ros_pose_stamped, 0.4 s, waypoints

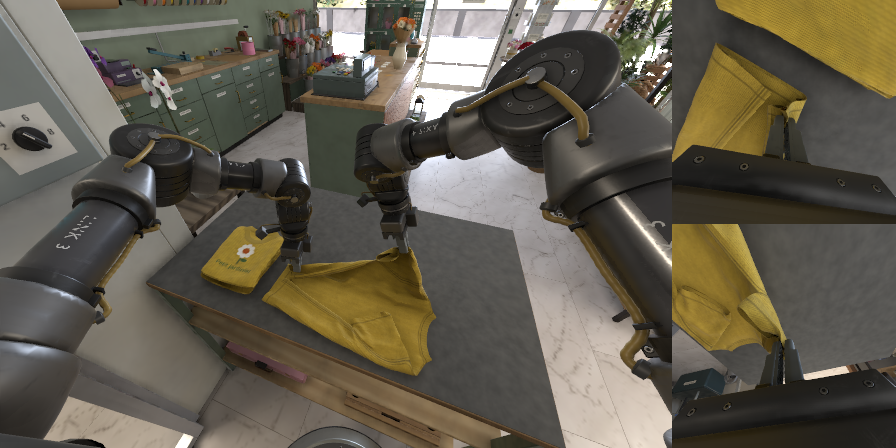R 555 -124 947, -10 -33 -94, 96 -30 0, 5. L 551 162 832, -9 3 -100, 100 -3 -9, 4. Base. Camera 133 8 1404, 73 7 -68, 10 -100 0
right_pose: {position: {x: 0.5550, y: -0.1238, z: 0.9466}, orientation: {x: 0.793, y: 0.584, z: -0.139, w: 0.103}}
right_gripper: {position: 0.0047}
left_pose: {position: {x: 0.5513, y: 0.1621, z: 0.8323}, orientation: {x: -0.717, y: -0.695, z: 0.025, w: 0.042}}
left_gripper: {position: 0.0038}
base: {forward: 0.0000, left: 0.0000, turn_left: 0.000}

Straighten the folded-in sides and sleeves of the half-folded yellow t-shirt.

right_pose: {position: {x: 0.5551, y: -0.1242, z: 0.9467}, orientation: {x: 0.793, y: 0.584, z: -0.139, w: 0.103}}
right_gripper: {position: 0.0057}
left_pose: {position: {x: 0.5641, y: 0.1656, z: 0.8321}, orientation: {x: -0.752, y: -0.653, z: 0.050, w: 0.079}}
left_gripper: {position: 0.0053}
